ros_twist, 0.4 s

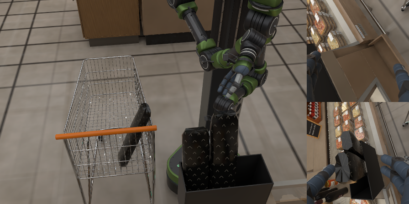R 516 305 1481, 66 -13 -74, -67 -54 -50, 83, tips 0 -51 145, 12 49 146, -12 49 147. L 407 221 1010, 60 0 -80, -80 0 -60, 126, tips 0 75 145, 12 -74 147, -12 -74 147. Camera 1425 713 2346, -56 -47 -68, -63 78 -2

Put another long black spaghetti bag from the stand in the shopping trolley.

right_twist: {linear: {x: 0.037, y: 0.115, z: -0.008}, angular: {x: -0.11, y: 0.07, z: 0.28}}
right_gripper: {position: 0.082}
right_thumb: {thumb_x: 0.000, thumb_y: 0.000, thumb_z: 0.000}
right_index: {index_x: 0.000, index_y: 0.000, index_z: 0.000}
right_middle: {middle_x: 0.000, middle_y: 0.000, middle_z: 0.000}
left_twist: {linear: {x: 0.000, y: 0.000, z: 0.000}, angular: {x: 0.00, y: 0.00, z: 0.00}}
left_gripper: {position: 0.126}
left_thumb: {thumb_x: 0.000, thumb_y: 0.000, thumb_z: 0.000}
left_index: {index_x: 0.000, index_y: 0.000, index_z: 0.000}
left_middle: {middle_x: 0.000, middle_y: 0.000, middle_z: 0.000}
